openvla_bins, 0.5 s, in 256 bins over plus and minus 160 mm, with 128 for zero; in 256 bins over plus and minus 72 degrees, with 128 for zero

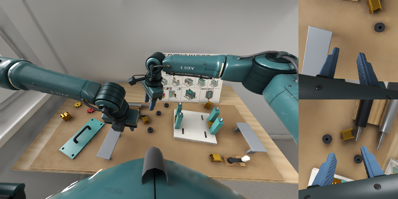R -1 21 535, -12 72 68, -40 -66 64, 46. L -90 112 451, 3 56 83, 99 12 -11, 34. Base. Camera 540, 0 -71 -71

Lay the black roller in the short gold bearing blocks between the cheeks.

50 142 164 125 152 157 108 128 128 128 128 128 128 80 128 128 128
